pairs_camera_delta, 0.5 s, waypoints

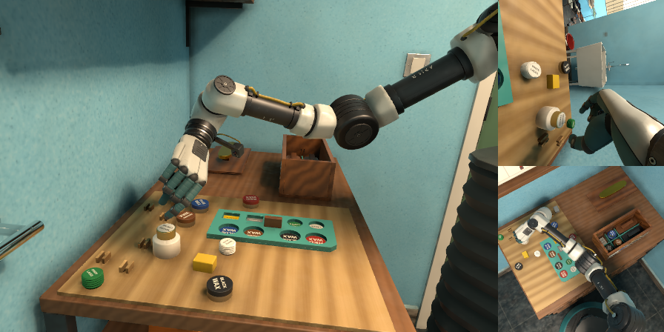R -155 76 640, -63 78 -1, 39 31 -87, 30, tips 15 15 124, 15 76 125, 6 44 74, -10 40 65, -21 39 59. Base. Camera 395, 5 -95 -32

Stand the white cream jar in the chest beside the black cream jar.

position x=-1 y=+7 z=+2 rotation rx=-0.1 ry=-0.2 rz=+0.6 grip=+4 thumb thumb_x=+0 thumb_y=-2 thumb_z=+0 index index_x=+0 index_y=+4 index_z=+0 middle middle_x=+0 middle_y=+0 middle_z=+1 ring ring_x=+0 ring_y=+0 ring_z=+0 little little_x=+0 little_y=+0 little_z=+0 | base forward=+0 left=+0 turn_left=+0.0
